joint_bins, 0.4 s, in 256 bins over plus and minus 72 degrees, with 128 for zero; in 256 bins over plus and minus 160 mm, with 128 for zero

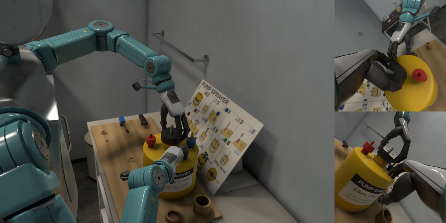R joints 24 39 -46 129 9 -43 33, 448 -56 151, 44 34 -83, 66 51 55, 70, tips 15 5 125, 24 89 125, 7 89 125. L joints 107 34 -106 103 101 -42 -8, 471 42 219, 0 0 -100, -30 95 0, 63, tips 15 -8 125, 24 -87 125, 6 -86 125. Torso joints 326. Base. Camera 143 -644 696, 36 81 -47, 92 -39 5

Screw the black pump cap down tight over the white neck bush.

128 128 128 127 128 129 128 146 128 128 128 128 128 128 128 128 128 108 111 154 87 160 75 31 126 128 128 128 128 128 128 128 128 128 130 128 128 128
